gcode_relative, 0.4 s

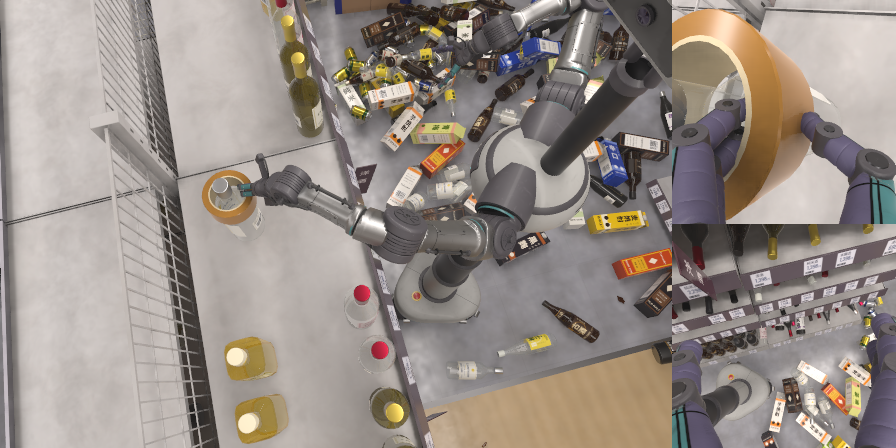R 310 -170 1538, 58 31 -75, 54 -84 8, 83, tips 0 -50 96, 8 49 97, -8 49 97. L 515 352 1604, 69 8 -72, -44 -75 -50, 15, tips 0 13 95, 8 -15 97, -8 -10 96. Camera 116 572 2560, 19 -24 -95, -86 -51 -4

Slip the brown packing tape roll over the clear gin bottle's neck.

T2 G91 G1 X0.0 Y0.0 Z0.0 A0.0 B0.0 C0.0 S16.2
T2 M100 (thumb) 0.0 18.1 8.0
T2 M100 (index) 0.0 -16.1 6.0
T2 M100 (middle) 0.0 -14.0 6.0
